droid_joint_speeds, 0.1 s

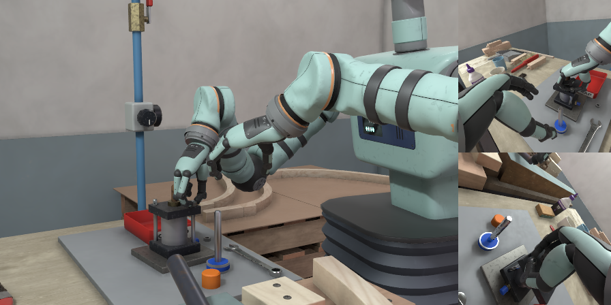R joints 50 15 -25 108 73 -118 53, 496 -9 110, -1 0 -100, 76 65 0, 5, tips 15 25 91, 16 49 92, 5 36 62. L joints 54 76 -36 130 91 -61 85, 449 130 200, -11 -56 -82, -98 20 0, 60, tips 12 -3 105, 20 -75 105, 6 -76 105. Torso joints 222. Base. Camera 705 865 346, -30 -94 -15, -95 31 0

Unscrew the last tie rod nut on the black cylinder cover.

[0.07, 0.15, 0.14, -0.27, 0.67, 0.40, -1.34, 1.00, 0.001, 0.025, -0.012, 0.002, -0.040, -0.018, 0.000, -0.001, -0.013, 0.01, -0.01, 0.00, 0.00, 0.00, -0.01, 0.01, 0.25, 0.000, 0.000, 0.000, 0.000, 0.000, 0.000, 0.000, 0.000, 0.000, 0.000, 0.000, 0.000, 0.00]
